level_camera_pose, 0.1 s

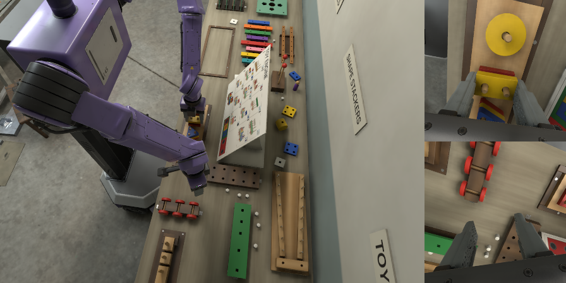R -48 798 295, 0 100 0, -35 0 94, 56. L -68 895 622, 1 100 0, 99 -1 -14, 53. Base. Camera 950, 1 87 50, 100 -1 0
R488700324500600500465500594056 L483724406501600500599499486053 B500500500

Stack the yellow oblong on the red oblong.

L483725406501600500599499486043
